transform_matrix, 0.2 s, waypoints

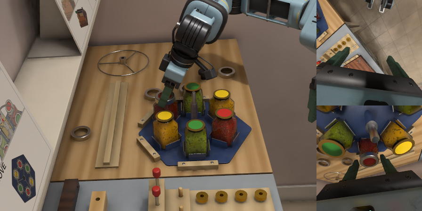R 424 -531 96, 20 -33 -92, 85 52 0, 63. L 431 -32 252, 0 0 -100, 0 100 0, 110. Base. Camera 1119 285 805, -52 -64 -57, -74 66 -6
right matrix: -0.485 0.851 0.201 0.424 0.786 0.525 -0.326 -0.531 -0.383 0.000 -0.924 0.096; gripper: 0.063
left matrix: -1.000 -0.002 0.002 0.431 -0.002 1.000 -0.001 -0.032 -0.002 -0.001 -1.000 0.252; gripper: 0.110
base: 0.000 0.000 0.000

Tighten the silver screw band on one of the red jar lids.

right matrix: -0.758 0.573 0.311 0.422 0.529 0.819 -0.221 -0.534 -0.381 -0.003 -0.924 0.096
